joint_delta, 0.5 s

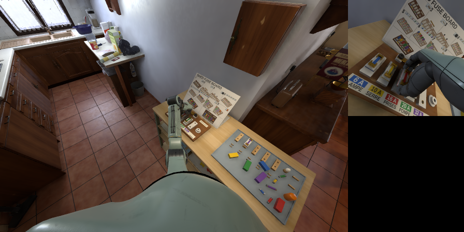R joints -20 31 81 -28 -88 47, 734 148 888, 0 0 -100, 84 -54 0, 60, tips 20 16 149, 31 94 150, 9 95 150, -13 51 67. Torso joints 638. Base. Camera 103 25 1614, 62 21 -76, 32 -95 0

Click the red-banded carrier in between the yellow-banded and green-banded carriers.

R500495478499523512485t502534493i499484497m499484496r500500500 B500500500
